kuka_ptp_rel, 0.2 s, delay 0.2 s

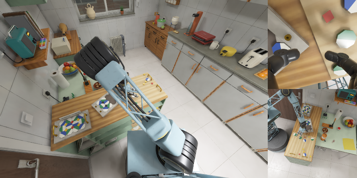R joints -55 49 -36 113 52 35 74, 595 268 67, 0 1 -100, -1 -100 -1, 53, tips 0 -39 162, 30 122 160, 0 37 164, -30 125 157. Torso joints 624. Base. Camera 15 201 908, 62 -3 -79, -4 -100 0

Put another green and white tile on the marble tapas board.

PTP_REL {A1 3.34, A2 0.76, A3 0.86, A4 0.49, A5 1.92, A6 -1.17, A7 -4.41}
GRIP(52.8)
SET_torso({t1 -1.2})
